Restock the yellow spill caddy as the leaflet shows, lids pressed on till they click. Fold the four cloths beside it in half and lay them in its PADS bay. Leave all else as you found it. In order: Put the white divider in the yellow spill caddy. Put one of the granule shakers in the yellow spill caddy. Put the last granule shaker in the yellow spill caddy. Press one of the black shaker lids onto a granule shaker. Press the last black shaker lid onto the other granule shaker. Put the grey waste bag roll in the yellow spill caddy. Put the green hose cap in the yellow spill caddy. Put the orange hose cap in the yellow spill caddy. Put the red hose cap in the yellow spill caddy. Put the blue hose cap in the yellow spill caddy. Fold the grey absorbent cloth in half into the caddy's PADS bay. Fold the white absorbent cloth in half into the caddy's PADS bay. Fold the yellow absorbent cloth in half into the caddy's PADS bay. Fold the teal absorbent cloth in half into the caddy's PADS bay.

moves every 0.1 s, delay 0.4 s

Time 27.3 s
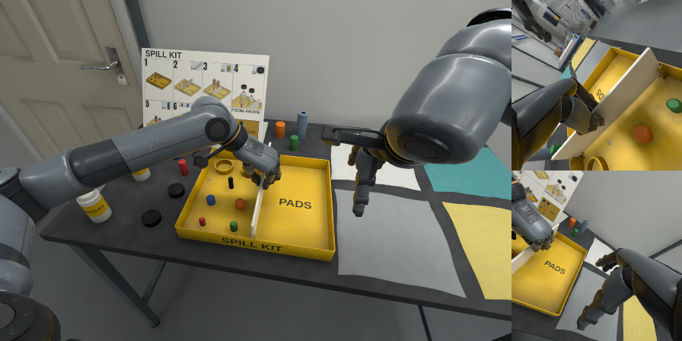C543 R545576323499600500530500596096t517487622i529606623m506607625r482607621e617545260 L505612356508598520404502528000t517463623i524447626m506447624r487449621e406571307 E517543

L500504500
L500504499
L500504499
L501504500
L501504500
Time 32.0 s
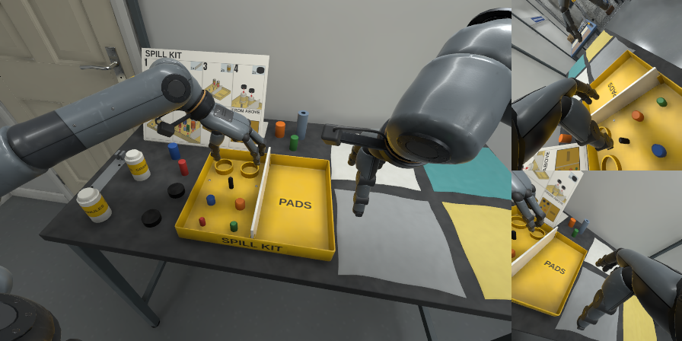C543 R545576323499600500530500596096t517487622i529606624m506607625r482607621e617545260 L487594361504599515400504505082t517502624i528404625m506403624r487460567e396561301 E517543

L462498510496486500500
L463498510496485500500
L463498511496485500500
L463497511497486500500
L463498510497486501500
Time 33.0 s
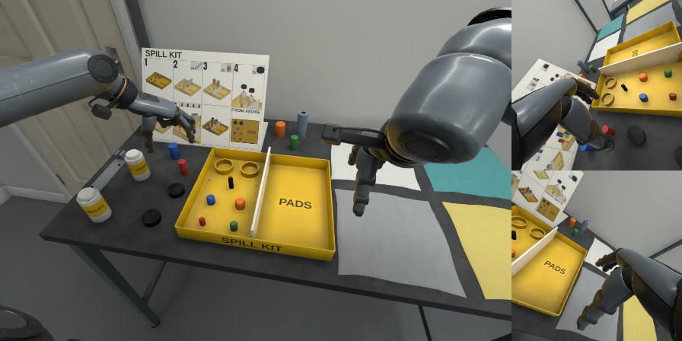C543 R545576323499600500530500596096t517487622i529606624m506607625r482607621e617545260 L446591372500600502413501451083t517503624i528404625m506403625r487460567e385540282 E517543

L460509512500492500500
L466508510500493500500
L475506507500496501500
L486503504500498501500
hold
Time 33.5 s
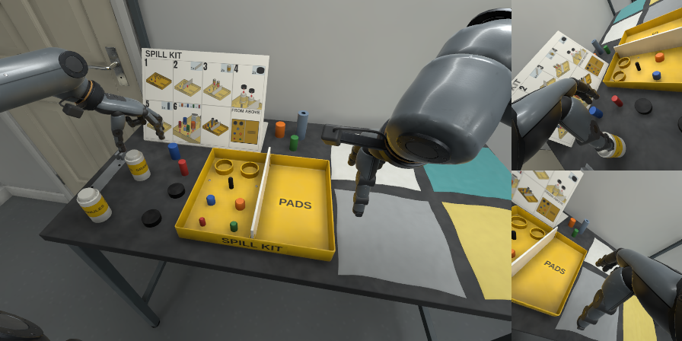C543 R545576323499600500530500596096t517487622i529606623m506607625r482607621e617545260 L424595379501600500423500437083t517503624i528404625m506403625r487460567e385536279 E517543

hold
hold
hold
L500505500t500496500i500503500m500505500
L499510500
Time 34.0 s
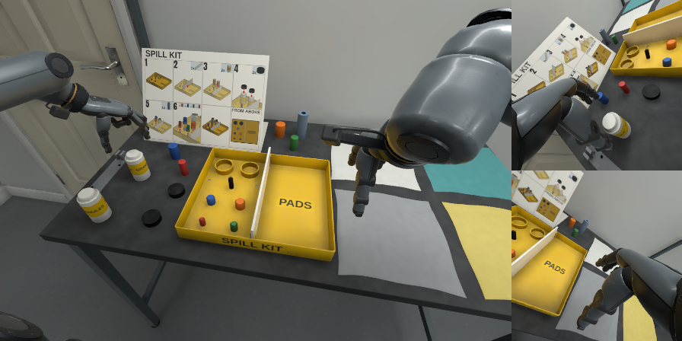C543 R545576323499600500530500596096t517487622i529606623m506607625r482607621e617545260 L414597381500600500427500432083t517503624i528404625m506403625r487460567e384538280 E517543

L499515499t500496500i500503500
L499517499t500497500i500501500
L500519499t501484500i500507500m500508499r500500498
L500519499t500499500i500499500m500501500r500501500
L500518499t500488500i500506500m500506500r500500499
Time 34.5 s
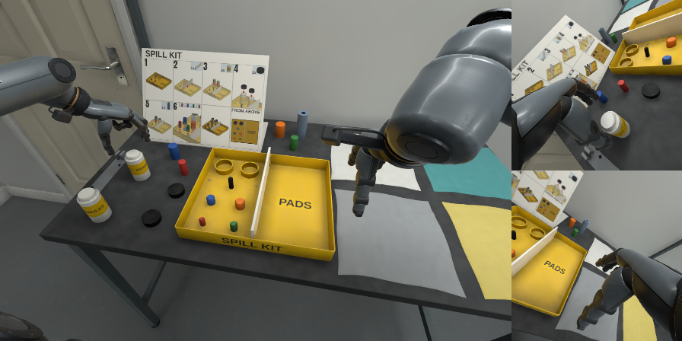C543 R545576323499600500530500596096t517487622i529606623m506607625r482607621e617545260 L414600381500600500427500432076t517500624i528407625m506407625r487460567e384539280 E517543

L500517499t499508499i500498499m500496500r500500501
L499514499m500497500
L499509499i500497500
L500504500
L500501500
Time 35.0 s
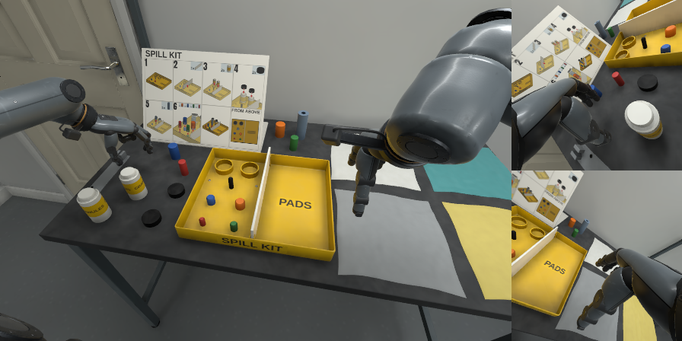C543 R545576323499600500530500596096t517487622i529606624m506607625r482607621e617545260 L414610381500600500426500432061t517489624i527411625m506412625r487460566e384544280 E517543

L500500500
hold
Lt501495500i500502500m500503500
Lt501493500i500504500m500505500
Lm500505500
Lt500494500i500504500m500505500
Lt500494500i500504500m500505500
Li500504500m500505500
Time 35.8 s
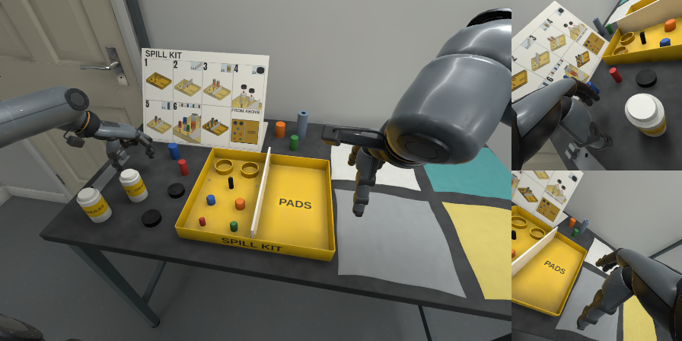C543 R545576323499600500530500596096t517487622i529606623m506607625r482607621e617545260 L414614381500600500426500432072t516497623i528409625m506409625r487460566e383546281 E517543

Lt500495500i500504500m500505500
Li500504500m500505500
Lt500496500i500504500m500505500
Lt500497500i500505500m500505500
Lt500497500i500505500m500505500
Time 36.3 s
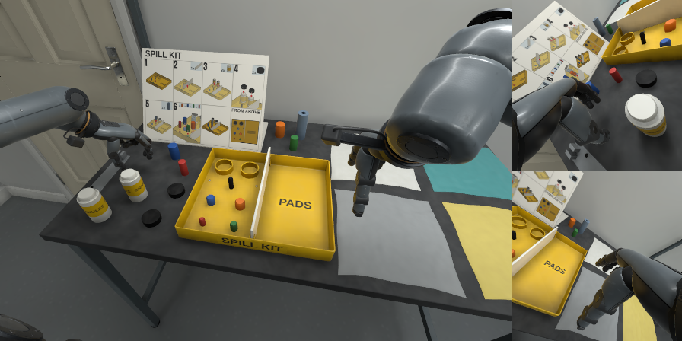C543 R545576323499600500530500596096t517487622i529606623m506607625r482607621e617545260 L414614381500600500426500432055t517487623i527416625m506417625r487460566e383546281 E517543

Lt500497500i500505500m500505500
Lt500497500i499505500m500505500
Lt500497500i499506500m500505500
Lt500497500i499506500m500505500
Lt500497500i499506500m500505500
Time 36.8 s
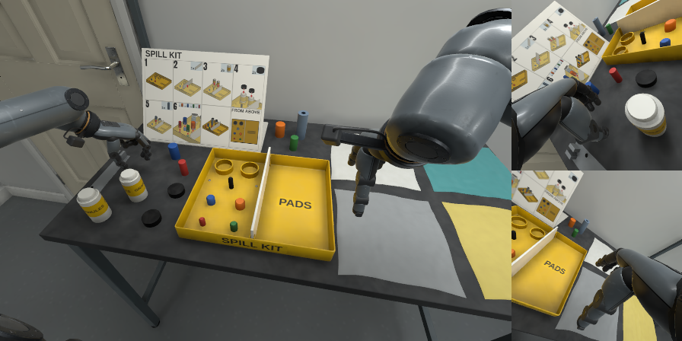C543 R545576323499600500530500596096t517487622i529606623m506607625r482607621e617545260 L414614381500600500426500432043t517483623i526422625m506425625r487460566e383546281 E517543

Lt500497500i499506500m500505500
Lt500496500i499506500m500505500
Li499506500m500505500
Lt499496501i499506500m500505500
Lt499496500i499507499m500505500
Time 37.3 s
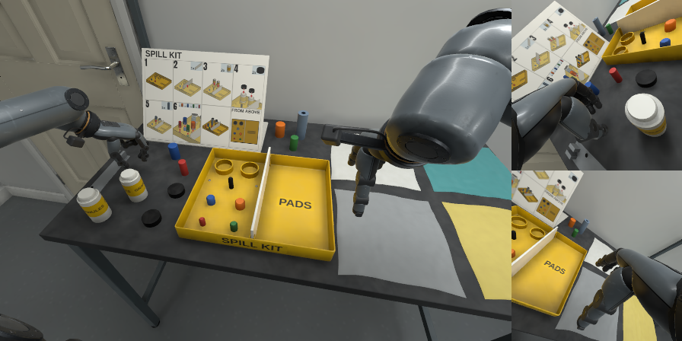C543 R545576323499600500530500596096t517487622i529606623m506607625r482607621e617545260 L414614381500600500426500432030t517478623i526431625m506433625r487460566e383546281 E517543

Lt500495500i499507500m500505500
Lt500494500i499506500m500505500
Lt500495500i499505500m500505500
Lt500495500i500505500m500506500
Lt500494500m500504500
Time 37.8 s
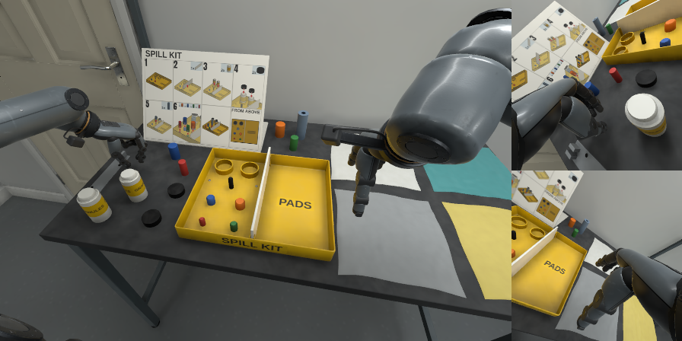C543 R545576323499600500530500596096t517487622i529606623m506607625r482607621e617545260 L414614381500600500426500432017t517473624i525440625m506440625r487460566e383546281 E517543

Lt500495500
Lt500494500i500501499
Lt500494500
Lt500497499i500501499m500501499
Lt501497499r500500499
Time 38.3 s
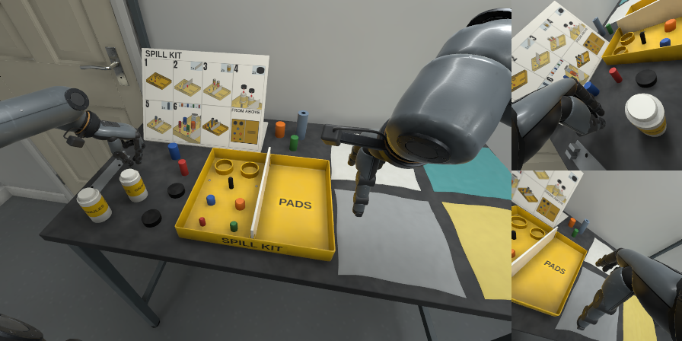C543 R545576323499600500530500596096t517487622i529606623m506607625r482607621e617545260 L414614381500600500426500432001t517466624i524448625m506448625r487460566e383546281 E517543

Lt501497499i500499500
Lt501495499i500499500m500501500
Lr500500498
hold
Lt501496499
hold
